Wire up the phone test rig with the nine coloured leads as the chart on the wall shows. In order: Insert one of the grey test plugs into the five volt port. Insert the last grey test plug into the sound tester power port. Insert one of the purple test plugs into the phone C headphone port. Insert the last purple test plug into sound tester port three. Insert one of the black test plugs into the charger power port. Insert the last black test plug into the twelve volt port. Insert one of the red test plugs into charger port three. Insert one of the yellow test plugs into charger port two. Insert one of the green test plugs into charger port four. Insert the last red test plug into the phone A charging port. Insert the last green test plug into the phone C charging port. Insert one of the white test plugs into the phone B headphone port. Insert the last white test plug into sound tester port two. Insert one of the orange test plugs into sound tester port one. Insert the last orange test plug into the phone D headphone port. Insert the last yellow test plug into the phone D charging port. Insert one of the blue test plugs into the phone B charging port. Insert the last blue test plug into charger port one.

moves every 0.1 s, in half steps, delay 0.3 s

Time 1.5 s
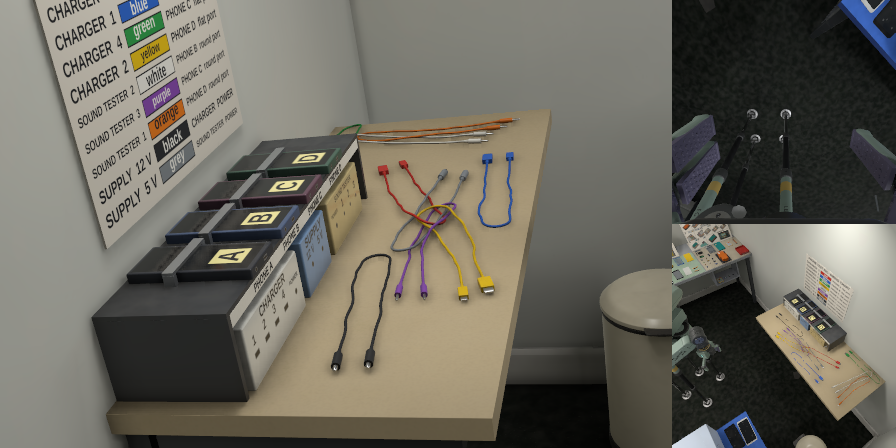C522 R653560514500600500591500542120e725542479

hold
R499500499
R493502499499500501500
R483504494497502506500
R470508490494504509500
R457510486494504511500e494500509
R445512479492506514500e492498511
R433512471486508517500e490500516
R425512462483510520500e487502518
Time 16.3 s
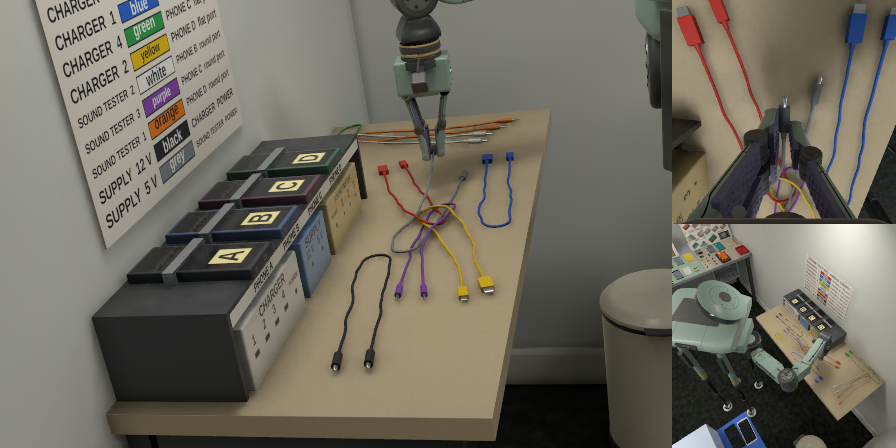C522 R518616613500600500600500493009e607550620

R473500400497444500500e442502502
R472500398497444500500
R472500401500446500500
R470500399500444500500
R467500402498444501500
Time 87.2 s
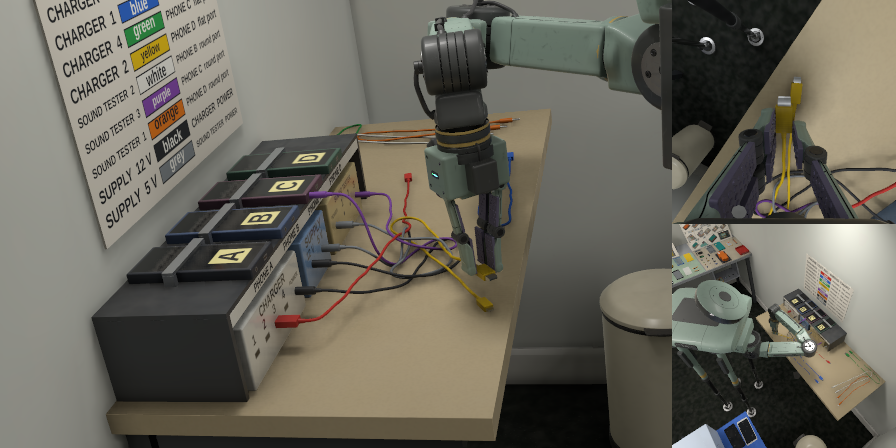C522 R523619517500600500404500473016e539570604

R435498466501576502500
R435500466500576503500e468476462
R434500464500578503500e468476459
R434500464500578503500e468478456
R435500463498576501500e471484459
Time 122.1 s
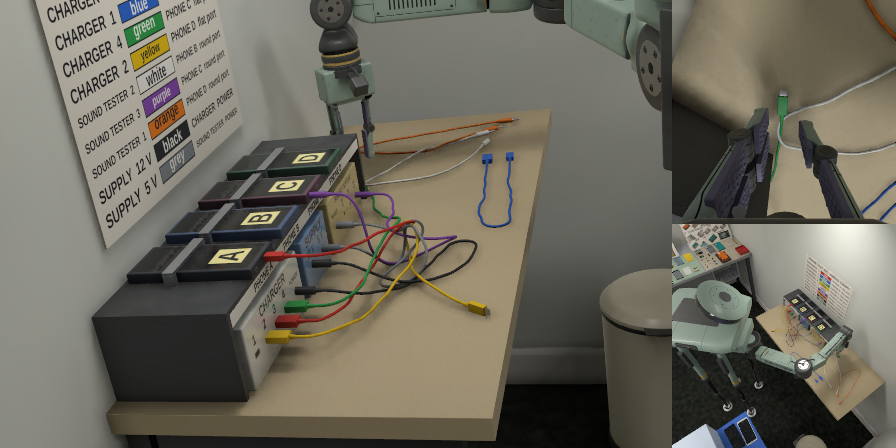C522 R487622634500600500596500530023e577565622

R499524498e503504500
R500514500
R500510500
hold
R500502500
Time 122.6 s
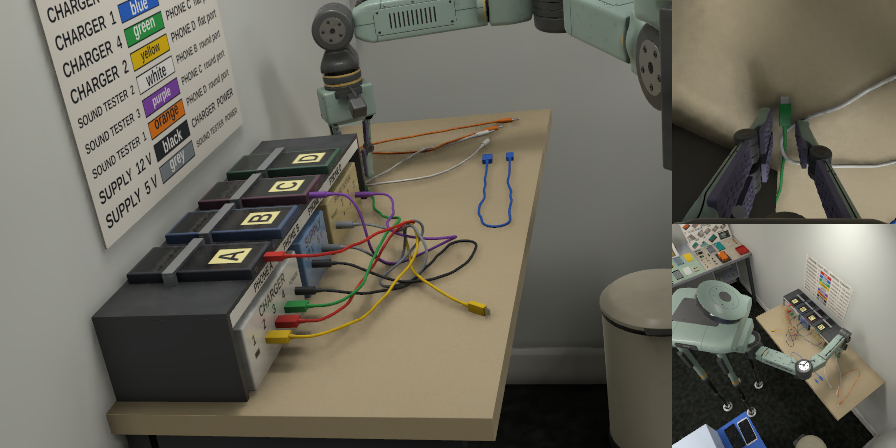C522 R487629634500600500596500526023e577568622

hold
hold
hold
R500502500500500500478
hold
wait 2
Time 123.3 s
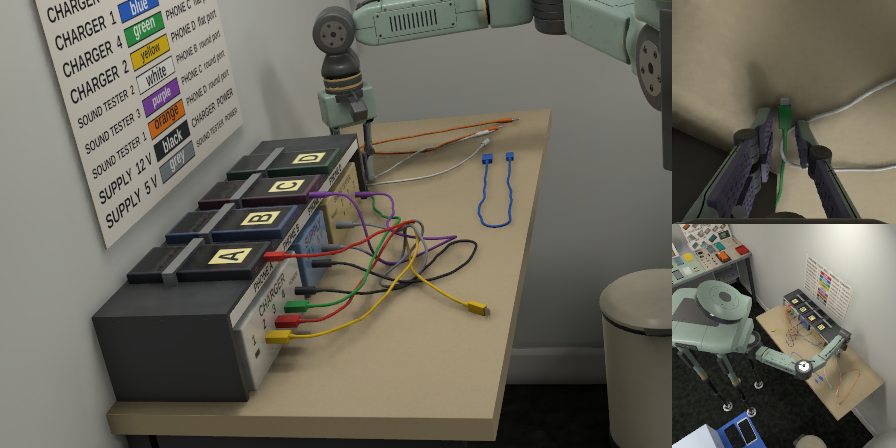C522 R487629634500600500596500526021e577568622

hold
hold
hold
hold
hold
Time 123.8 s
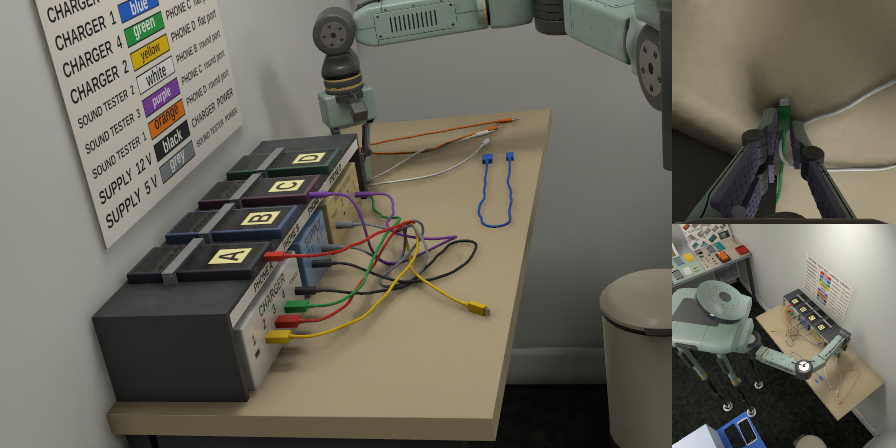C522 R487629634500600500596500526012e577568622

hold
R500490500
R500478500
R504462499500498500500
R513452497500494500500
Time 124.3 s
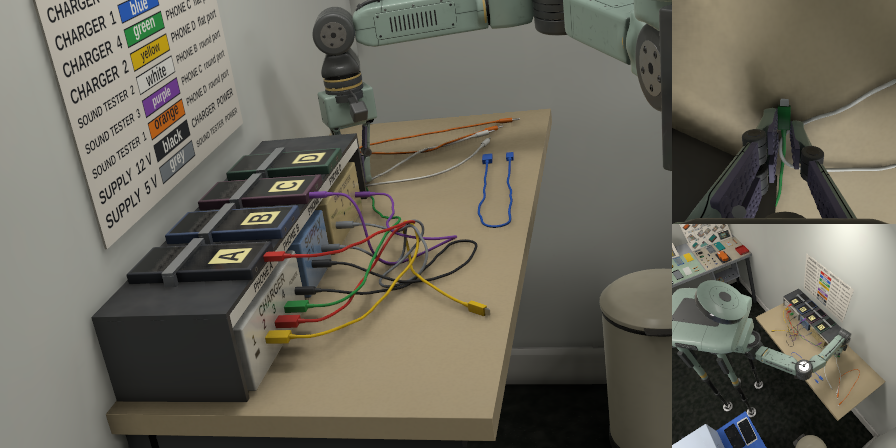C522 R487628634500600500596500526011e577568622

R533448493500486500500
R554454486500482500500e552474506
R578466481500476500500e579476507
R593478471499474498500
R594484463499472498500
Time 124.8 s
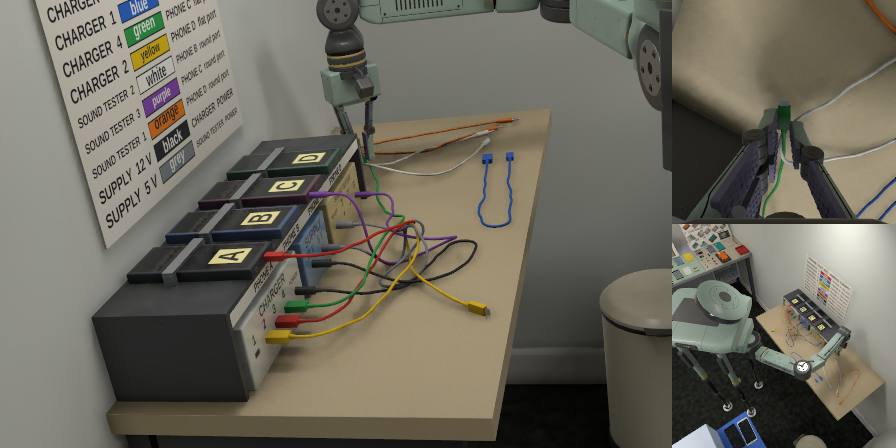C522 R493617633499600500594501534011e583563623

R585482449499472498500
R568480432497472497500e563488494
R547478419497472497500e539482493
R518476406499472498500
R496474402499472498500
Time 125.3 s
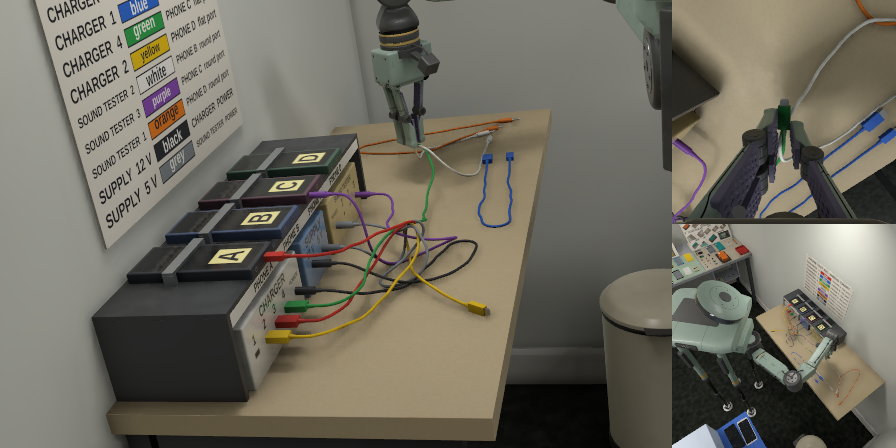C522 R516611619499600501581500558011e606560623

R481472396499472498500
R472470393499472498500
R471470394499472498500e436474496
R471466397497472500500e433470491
R471464397497472500500
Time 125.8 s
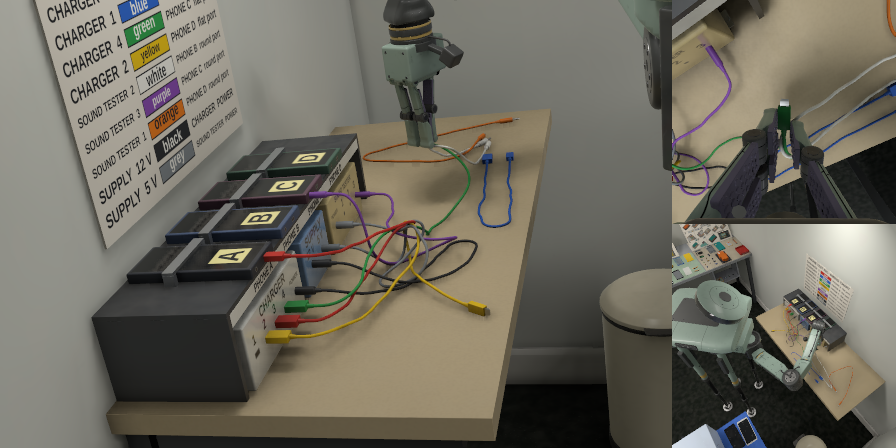C522 R514605596500600501566500575011e600556623

R467466402498472501500
R457472405500472500500
R447478412500472500500
R434484425497474500500e406484469
R427492438498476501500
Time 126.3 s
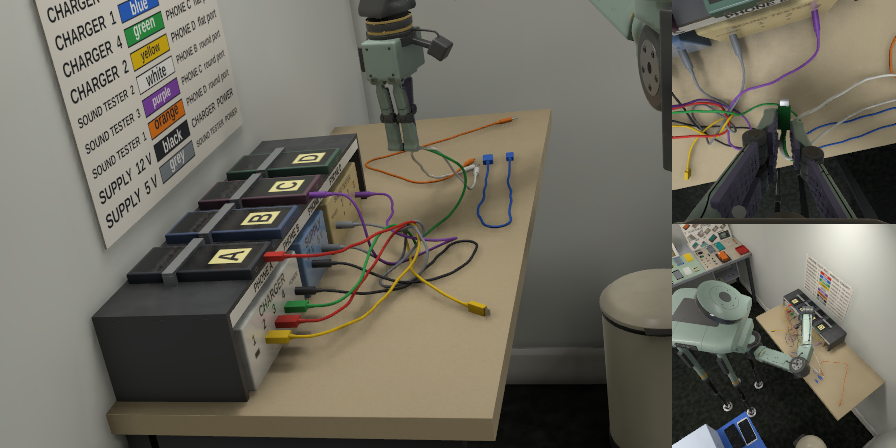C522 R504596567500600501543499590011e580549619

R433504457498482501500
R443516472500488503500
R458524491500494503500
R473528502
R485522504500498500500
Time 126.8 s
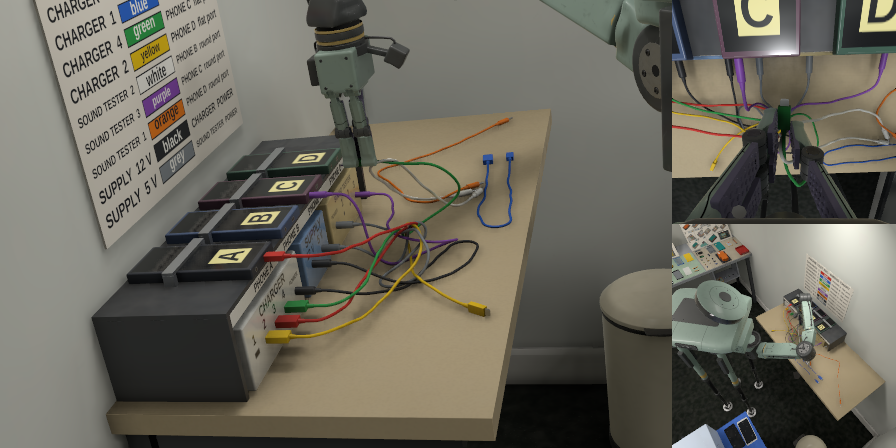C522 R489595555501600500528500596011e559548612

R491516502
R496508501
hold
hold
hold
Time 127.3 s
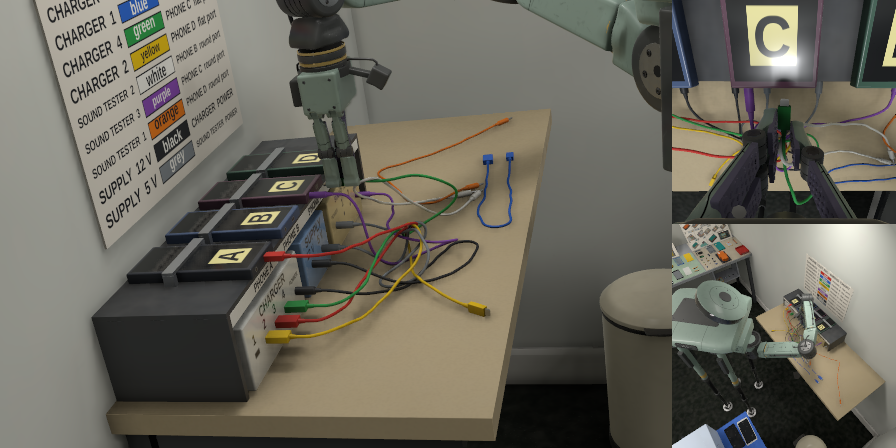C522 R485600555500600500526500597011e555551611

hold
hold
hold
R497498500500498500500
R494498500
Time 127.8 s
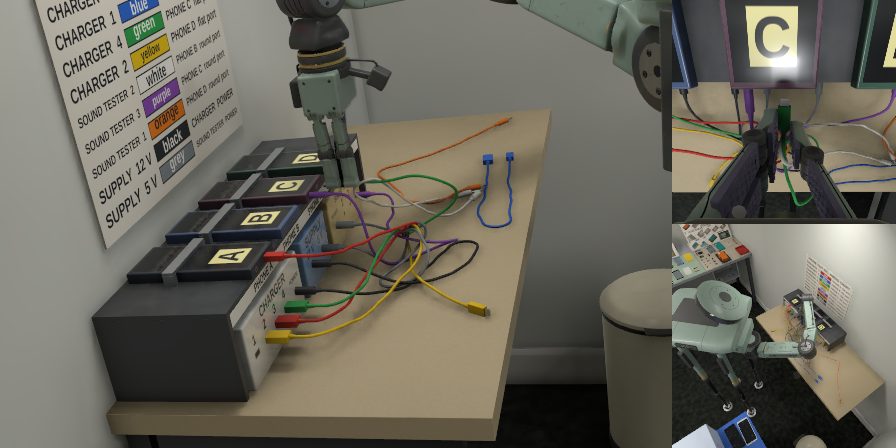C522 R485600555500600500526500597011e555551611

R490498501500498500500
R488500502
R490500503
R491500505e499496498
R494500502e502492499
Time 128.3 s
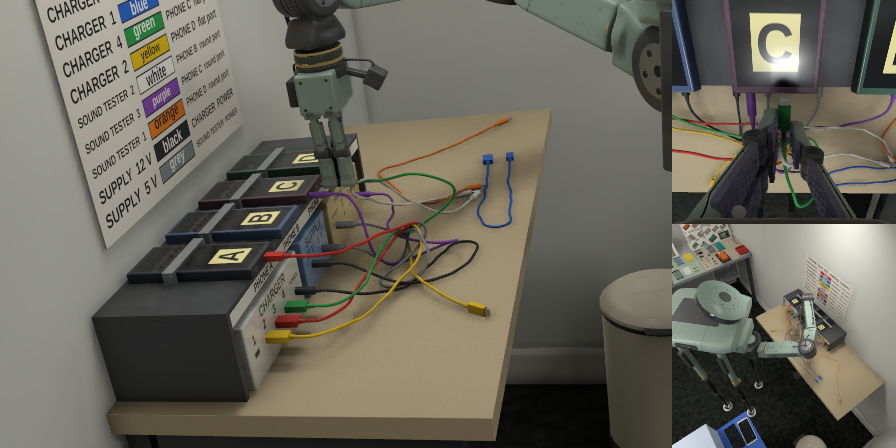C522 R483600556500600500525500597011e554551610

Re502494499
hold
hold
R491502502
R487504503
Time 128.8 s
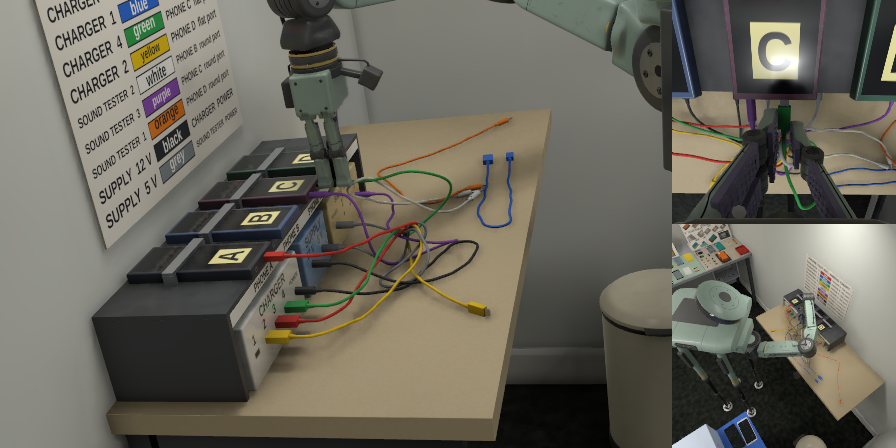C522 R483600556501600500525500597011e554550610

R483504504500500503500
R480504507
R480504507
hold
hold
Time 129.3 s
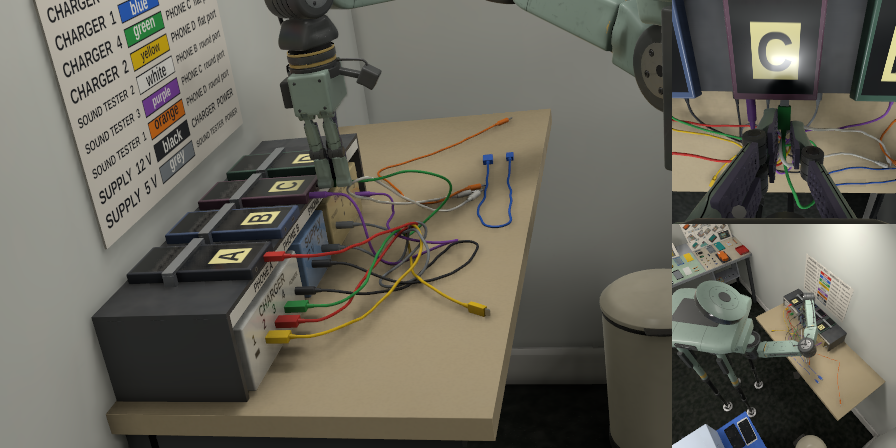C522 R482600556502600499524500597011e553550609

R494502502
R507500499
R509498498
R506500498
hold
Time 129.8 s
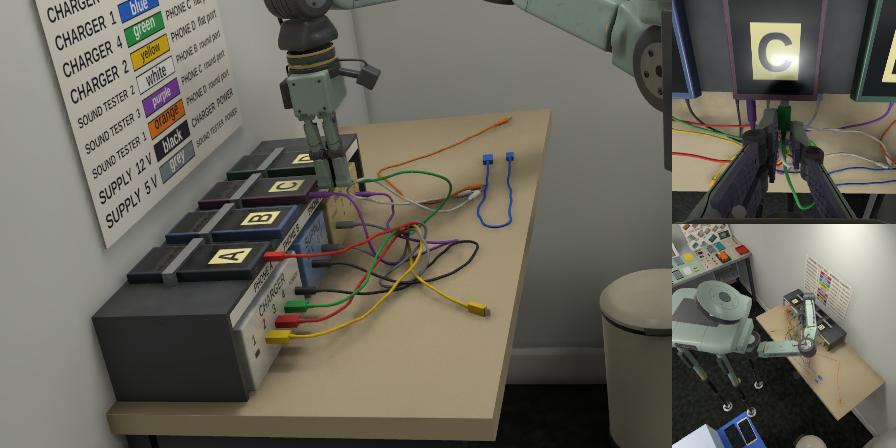C522 R483600556500600500524500597011e554550610

R497504500
R496502501
R494500502
R491500502
R491500502
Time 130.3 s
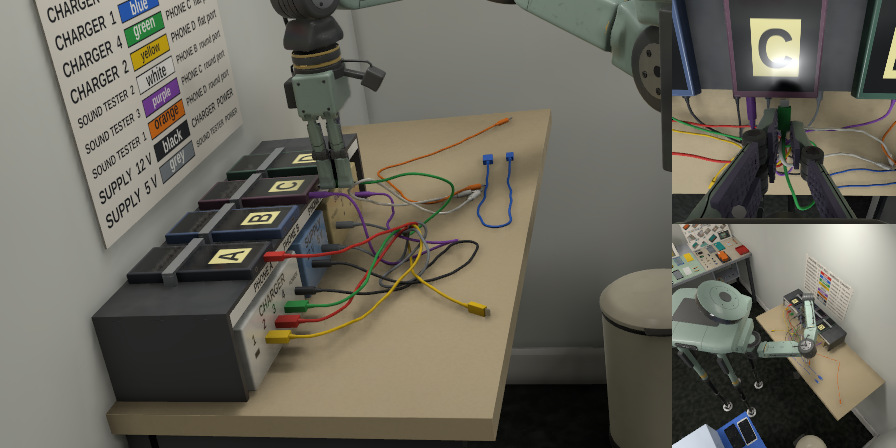C522 R483600556500600500525500597012e554550610

R493500501
R494500502
hold
hold
R502500499
R509500498
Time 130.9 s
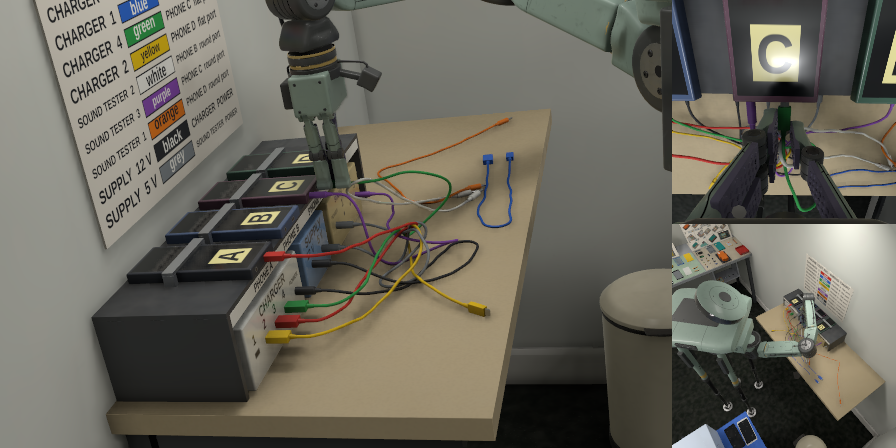C522 R482601556501600500524500597011e553551610

R507500499501498502500
R503502500500496500500
R496502501
R493502501
R491500502
R490502503
